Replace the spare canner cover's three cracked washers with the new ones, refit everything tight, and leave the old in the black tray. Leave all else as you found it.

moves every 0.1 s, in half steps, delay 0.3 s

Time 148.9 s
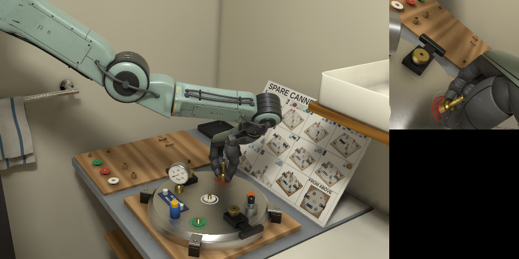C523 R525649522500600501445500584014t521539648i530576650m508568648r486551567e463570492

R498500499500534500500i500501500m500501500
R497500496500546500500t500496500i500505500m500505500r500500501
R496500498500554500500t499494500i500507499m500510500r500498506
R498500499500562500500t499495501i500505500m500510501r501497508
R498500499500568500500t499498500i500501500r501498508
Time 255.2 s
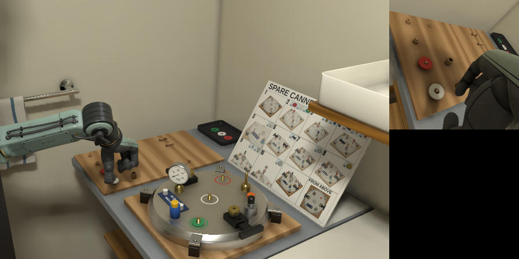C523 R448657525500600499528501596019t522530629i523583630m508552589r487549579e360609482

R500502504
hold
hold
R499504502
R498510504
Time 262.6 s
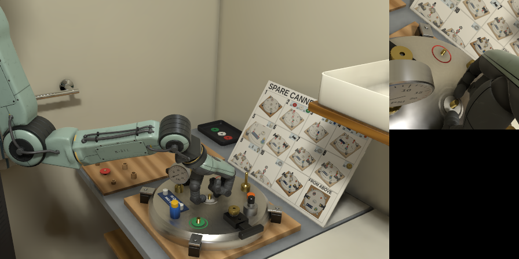C523 R514655495500600500583500555014t522533629i524578631m508554576r487552568e407608482

R499454502500498500500m500500507r500499506
R496446503m500499506r500500504
R486442509500496500500
R475442516500492500500m500500502
R458448528501484503500
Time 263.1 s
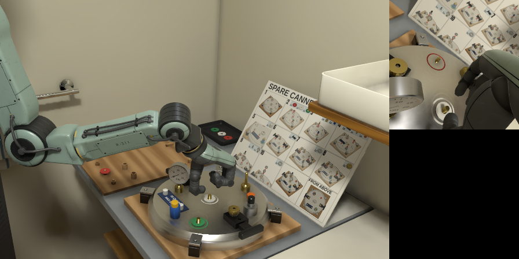C523 R514647496500600500583500556019t522529629i523583631m508553586r487549578e408608482

R445456536501480503500
R431468545500476500500
R424480550500472500500
R420490553501472503500
R421500551501472503500
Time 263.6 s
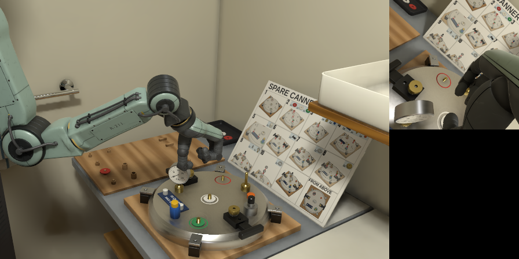C523 R505633501500600500577500564019t522529629i523583631m508552589r487549579e406608483

R421512551501470503500
R420522553501470503500
R420532553502472501500
R418542552502472501500
R418550552501472503500
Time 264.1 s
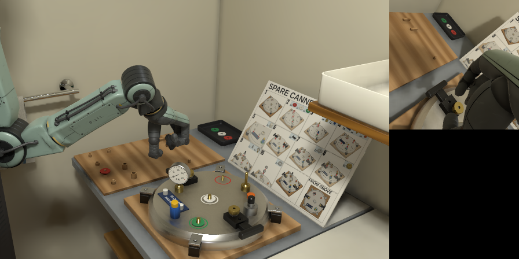C523 R482632516501600499555500584019t522529629i523583631m508552589r487549579e393611485

R421554551501472503500
R421558551502472501500
R421556551502472501500
R421554551502472501500
R425550548502472501500
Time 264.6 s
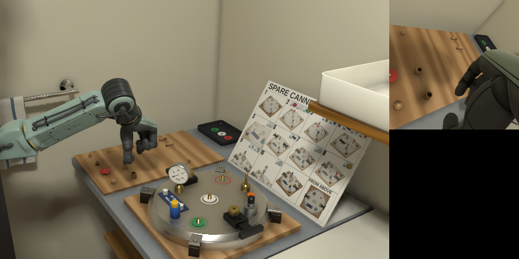C523 R460645530500600499531501595019t522529629i523583631m508552589r487549579e376611484

R435544542502476501500
R447534535502482501500
R462522525503488499500
R476512515502492501500
R489504508502496501500
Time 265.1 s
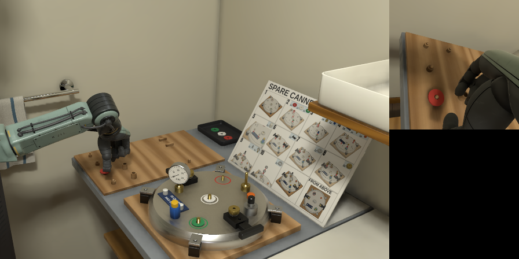C523 R441657542500600499508501600019t522529629i523583631m508552589r487549579e366610478

hold
R500500500
hold
hold
R502504501
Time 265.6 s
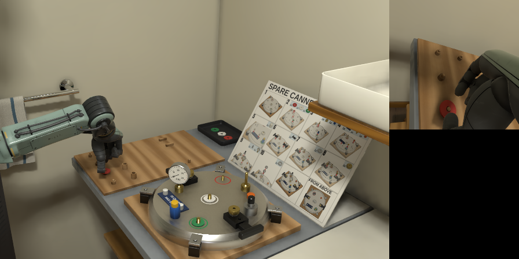C523 R435660546500600500501500600019t522529629i523583631m508552589r487549579e364609476

R501510503
R501518503
R500522500
R500516500
R500510500
hold
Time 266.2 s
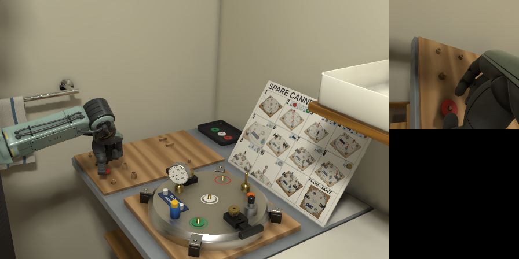C523 R435662546500600500501500600019t522529629i523583631m508552589r487549579e364609476

hold
hold
Rt500504500i500496500
Rt500505500i501494500
Ri501494500
R500500500500502500500i501494500
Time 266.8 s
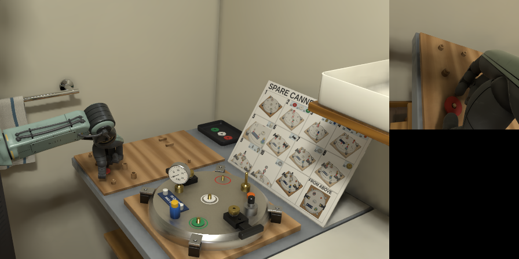C523 R435665546500600500501500600019t522529629i523583631m508552589r487549579e364609476

Rt500502500i501494500
Rt500499499i500498499
R500500500500502500500t500501498i500497497m500500497r500500498
Rt501502498m500500496r500500496
R500498500t500501499i500499499m500500496
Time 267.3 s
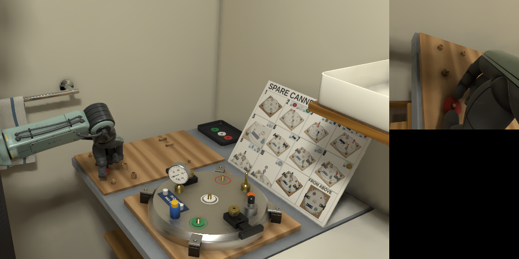C523 R436665546500600500502500600012t522533630i524576632m508552589r487549579e364609476

R500494500m500500496r500500497
R500486500r500501497
R501478498t500501500i500497499m500500498
R509464496
R521454495
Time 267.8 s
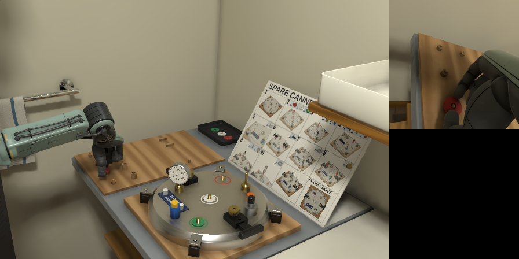C523 R435664546500600500503500600012t522533628i523576631m508553583r487549574e364609475

R539446491
R556444484
R574444480t500503499i501496499m500500499r500500499
R586450475m500500498r500500498
R591460473t500503498i501495498m500501497r500501498
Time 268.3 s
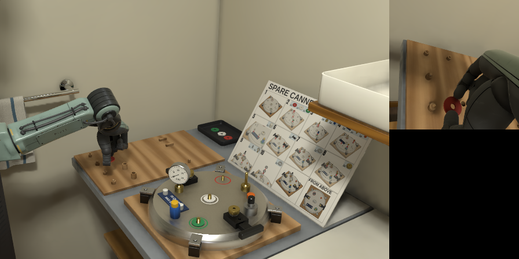C523 R442652545500600501503499600012t522533629i523576631m508553582r487550573e367610478

R593472474t500504498m500500497r500501497
R593484474497504501500m500501497
R591492473498512499500t500503498m500501497r500501498
R591496473498524499500
R591498473498534499500
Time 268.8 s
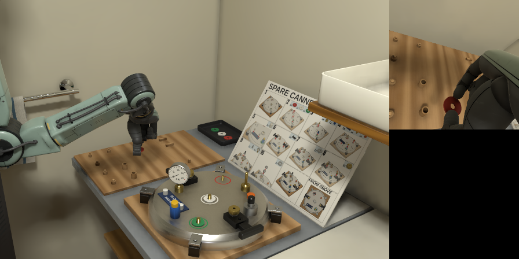C523 R466641538500600501504499600012t523533629i524576631m508553579r487551570e388611487

R591500473499544497500
R590502471499550497500
R589508473499554497500
R591514473499554497500
R591524473499554497500
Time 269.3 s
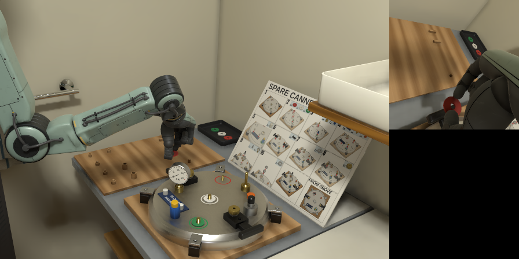C523 R489641531499600500528500596013t523533629i524576631m508554576r487552568e404609488

R588532474499552497500
R575534478499546497500
R559530482499538497500
R542520488500528496500
R526512493500518496500
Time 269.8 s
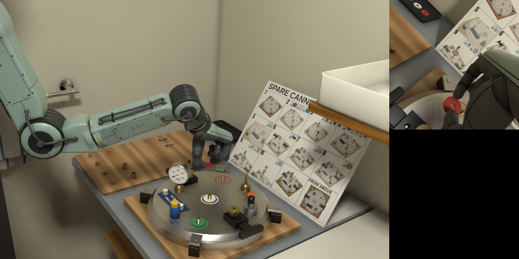C523 R514646524498600500571501571013t523533629i524576631m508554576r487552568e413606489

R511506497499508497500
R502502501
hold
hold
R500502500
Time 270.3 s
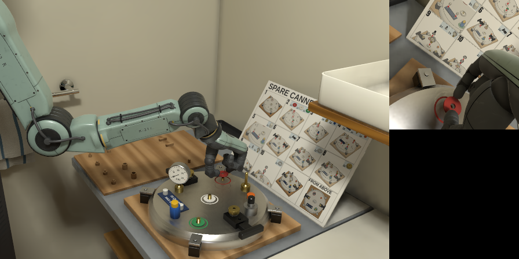C523 R524651520499600500585500553013t523533629i524576631m508554576r487552568e417605489

R503506499
R503510499
R502512501
R500514500
R500516500
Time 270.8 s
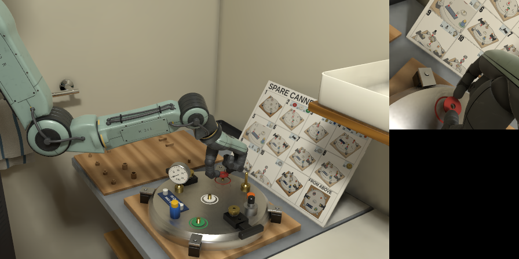C523 R525652521500600500585500553013t523533629i524576631m508554576r487552568e417605489

R500512500
R499506502
hold
hold
R500500500
